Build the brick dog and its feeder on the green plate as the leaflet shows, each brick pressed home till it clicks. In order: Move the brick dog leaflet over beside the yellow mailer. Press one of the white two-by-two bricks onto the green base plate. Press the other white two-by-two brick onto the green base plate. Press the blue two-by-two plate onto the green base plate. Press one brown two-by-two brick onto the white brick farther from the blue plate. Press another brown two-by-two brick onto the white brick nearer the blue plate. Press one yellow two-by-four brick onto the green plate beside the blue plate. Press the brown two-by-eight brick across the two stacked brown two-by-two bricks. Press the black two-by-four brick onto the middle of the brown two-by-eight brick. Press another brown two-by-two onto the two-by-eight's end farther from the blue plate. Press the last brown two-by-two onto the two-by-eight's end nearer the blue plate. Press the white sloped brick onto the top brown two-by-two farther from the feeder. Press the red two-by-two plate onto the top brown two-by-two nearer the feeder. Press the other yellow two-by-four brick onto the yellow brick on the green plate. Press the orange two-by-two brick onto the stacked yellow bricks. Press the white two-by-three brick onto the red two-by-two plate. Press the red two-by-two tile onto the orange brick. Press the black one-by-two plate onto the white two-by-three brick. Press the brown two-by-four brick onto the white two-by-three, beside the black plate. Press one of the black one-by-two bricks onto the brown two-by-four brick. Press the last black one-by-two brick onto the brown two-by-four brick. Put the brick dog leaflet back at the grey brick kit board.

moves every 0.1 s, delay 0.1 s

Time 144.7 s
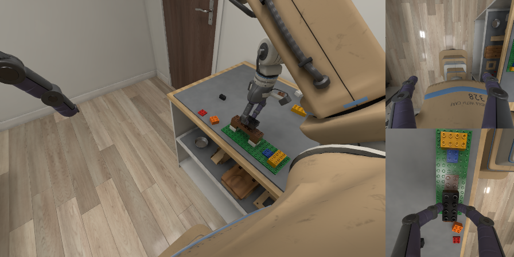C547 R550601350500600500422500437024t500480645i500521646e516498320 L450528270500600500578500562126t500575646i500426647e444470208 E462548

hold
hold
R501498498501501501500
R502499498501501502500
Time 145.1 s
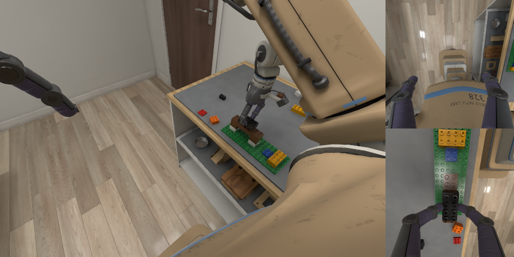C547 R550602350500600500422500438024t500480645i500521646e516499320 L450528270500600500578500562126t500575646i500426647e443470208 E462548

R502500498
R501501498
R500501498
R500501498
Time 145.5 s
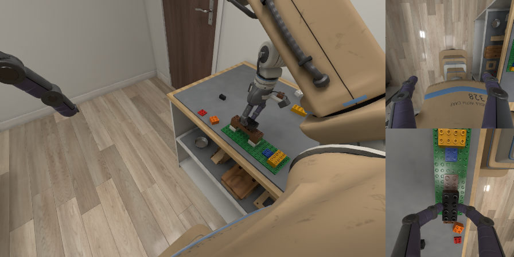C547 R550602350499600500421499438024t500480645i500521646e517499321 L450528270500600500578500562126t500575646i500426647e443470208 E462548

R500502499
R500502499
hold
hold
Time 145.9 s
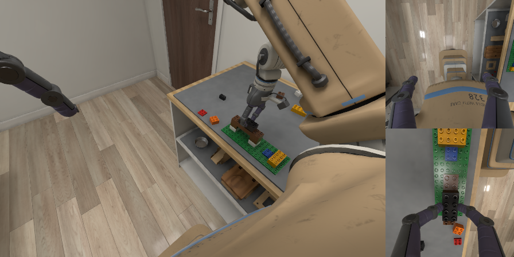C547 R550604350499600500421499438024t500480645i500521646e517500322 L450528270500600500578500562126t500575646i500426647e443470209 E462548

R500504499
R500508498
R500511498
R500513499
R500512498
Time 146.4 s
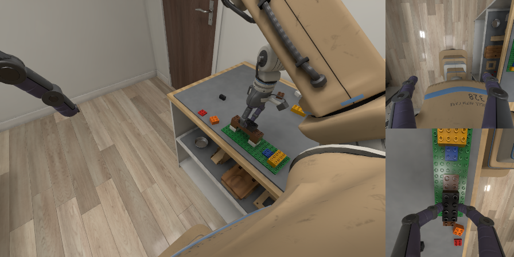C547 R550605351499600501421500438024t500480645i500521646e517501323 L450528270500600500578500562126t500575646i500426647e443470209 E462548

R500510498i500453472
R500504499
R500497499e502496498
R500497499
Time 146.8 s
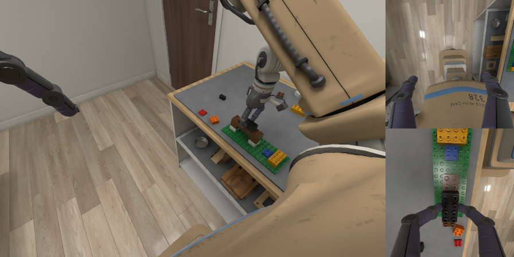C547 R550605351499600501421500438024t500480644i500520645e517501323 L450529270500600500578500562126t500575646i500426647e443470210 E462548

hold
hold
R500498498
Rt500525489i500463481
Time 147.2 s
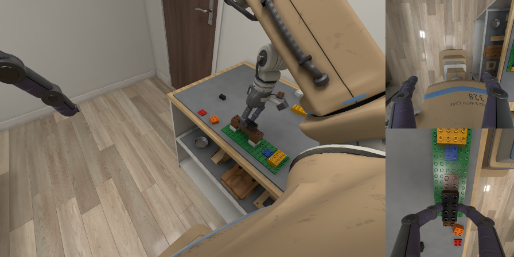C547 R550605350498600500421499438024t500480645i500521645e518500322 L450528270500600500578500562126t500575646i500426647e443470208 E462548

R500497498t500509497i500486496
Rt500499500i500501500
R500497498t500497500i500503500
R500496499t500496500i500504500
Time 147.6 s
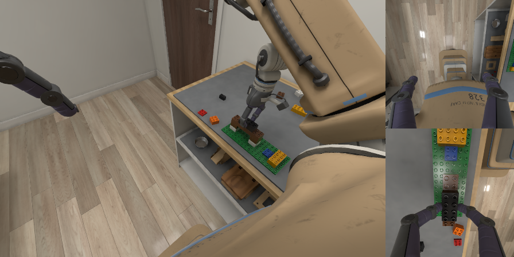C547 R550604350499600500421499438028t500477645i500522646e518499322 L450528270500600500578500562126t500575646i500426647e443470208 E462548

R500490499t500491500i500509500
R502483500
R511480508500498500500t500495501
R521483519500495500500
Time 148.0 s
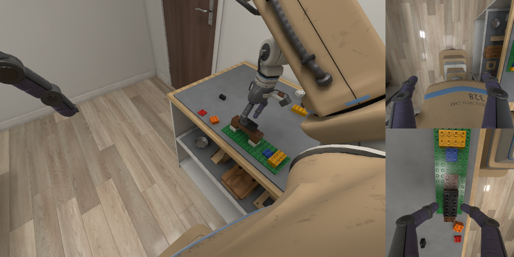C547 R551600351499600500421499438045t500469645i500530646e518497320 L450528270500600500578500562126t500575646i500426647e443470208 E462548

R531493529500493500500i500501501
R536503535500491500500
R540509536500491499500
R540511533501492499500
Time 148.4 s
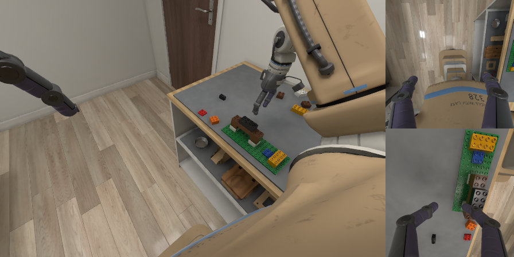C548 R564599364498600499429498430047t500468646i500532647e530499328 L450528270500600500578500562126t500575646i500426647e443470208 E462548

R542511532501492500500
R543512531501491500500
R545514530502491499500
R544514528502491499500
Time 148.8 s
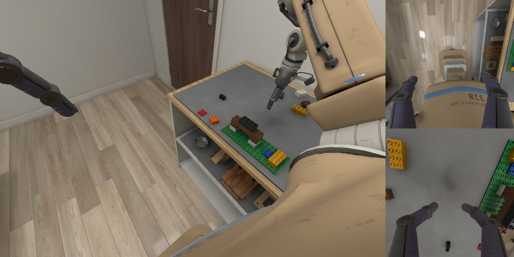C548 R583604378499600499438498421047t500468646i500532647e549508338 L450528270500600500578500562126t500575646i500426647e443470208 E462548

R539512524501493500500
R535511521501494500500
R526507514502495500500
R516503508502497500500
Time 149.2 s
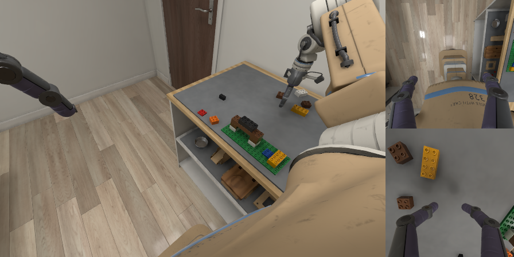C548 R599610389499600499448499415047t500468646i500532647e573522340 L449528269500600500578500562126t500575646i500426647e442470208 E462548

R508501503
R502499500
hold
hold
hold
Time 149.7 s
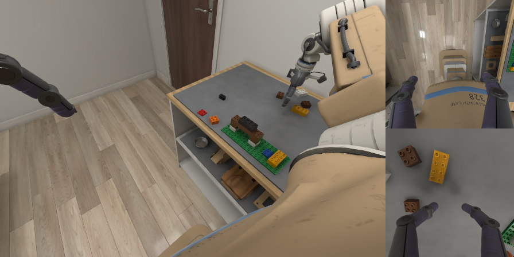C548 R602611391499600500448500414047t500468646i500532647e577525340 L449528269500600500578500562126t500575646i500426647e442470208 E462548

hold
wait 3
B502497500
B509487500
B519474499
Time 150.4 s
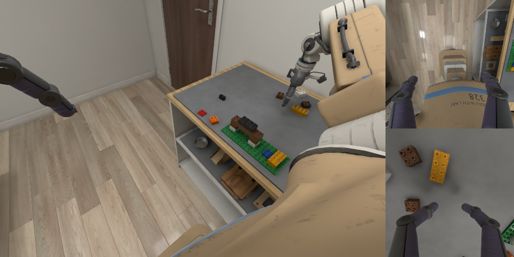C547 R602611391499600500448500414047t500468646i500532647e577525340 L449528270500600500578500562126t500575646i500426647e443470208 E462548

B527464498
R501502502 B529460498
B526464499
B518474499
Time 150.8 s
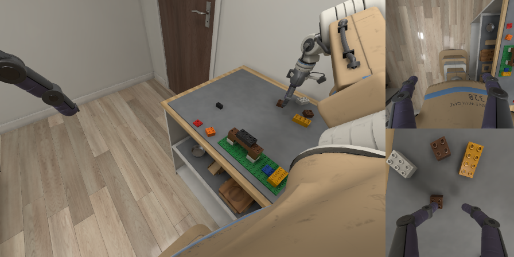C548 R602612390499600500448499414047t500468646i500532647e576525336 L449528270500600499578501562126t500575646i500426647e442470205 E462548

B509488499
hold
hold
hold
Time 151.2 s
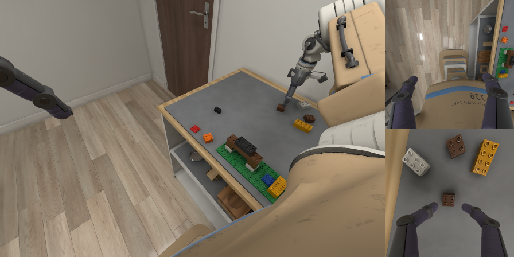C548 R601610390499600500448500414047t500468646i500532647e576523340 L449528268500600500578500562126t500575646i500426647e442469207 E462548

hold
hold
hold
hold
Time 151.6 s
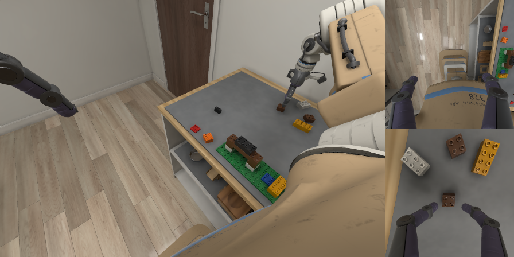C548 R602611390499600500448499414047t500468646i500532647e576525339 L449528270500600500578500562126t500575646i500426647e442470208 E462548

hold
hold
R500502500
R499506501500501500500
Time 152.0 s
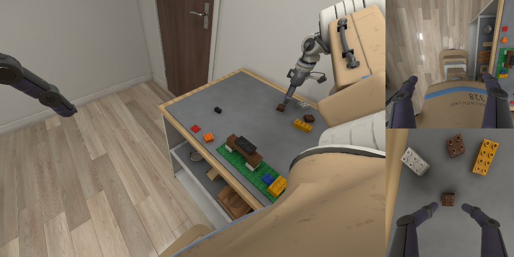C548 R602612391499600500448500414047t500468646i500532647e577525340 L449528270500600500578500562126t500575646i500426647e443470208 E462548

R499513500
R499518499
R500516498
R500510498
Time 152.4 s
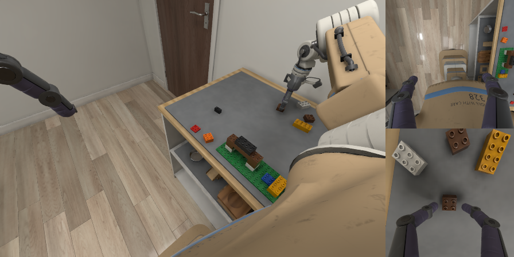C548 R602619391499600500448499415047t500468646i500532647e578530340 L449528269500600500578500562126t500575646i500426647e442470208 E462548

hold
R499499498
hold
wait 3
Re499496501
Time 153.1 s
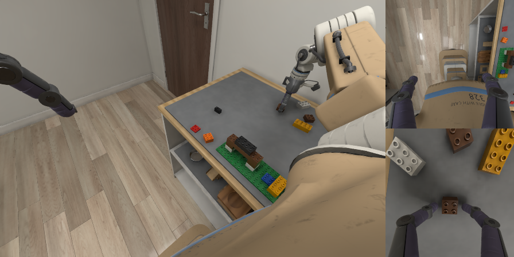C548 R602620391499600500448500415047t500468646i500532647e578532340 L449528269500600500578500562126t500575646i500426647e442470208 E462548

Rt500505500i500494500
hold
Rt500505500i500494500
Rt500505500i500494500
